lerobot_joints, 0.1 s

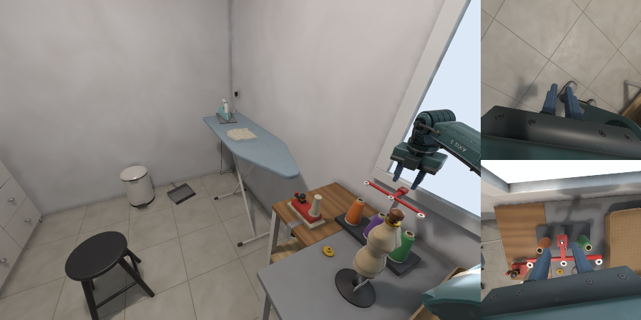R joints 68 76 -57 55 -108 91 51, 411 -695 1072, 3 -16 -99, -97 -26 1, 40. L joints -20 12 2 32 -90 12 -55, 61 353 487, 22 -1 -98, 49 -86 12, 15. Torso joints 497. Base. Camera 114 -29 1449, 81 -28 -51, -33 -95 0
{"right_j1.pos": 67.7, "right_j2.pos": 76.2, "right_j3.pos": -56.8, "right_j4.pos": 55.0, "right_j5.pos": -108.4, "right_j6.pos": 90.9, "right_j7.pos": 51.4, "right_grip.pos": 36, "left_j1.pos": -19.6, "left_j2.pos": 12.2, "left_j3.pos": 1.9, "left_j4.pos": 32.2, "left_j5.pos": -89.6, "left_j6.pos": 12.0, "left_j7.pos": -55.2, "left_grip.pos": 14, "t1.pos": 497.4, "forward.pos": 0.0, "left.pos": 0.0, "turn_left.pos": 0.0}

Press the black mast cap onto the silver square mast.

{"right_j1.pos": 65.7, "right_j2.pos": 80.0, "right_j3.pos": -56.5, "right_j4.pos": 63.4, "right_j5.pos": -104.8, "right_j6.pos": 89.8, "right_j7.pos": 40.5, "right_grip.pos": 36, "left_j1.pos": -19.6, "left_j2.pos": 12.2, "left_j3.pos": 1.9, "left_j4.pos": 32.3, "left_j5.pos": -89.6, "left_j6.pos": 12.0, "left_j7.pos": -55.2, "left_grip.pos": 14, "t1.pos": 497.4, "forward.pos": -0.3, "left.pos": 0.0, "turn_left.pos": 0.0}
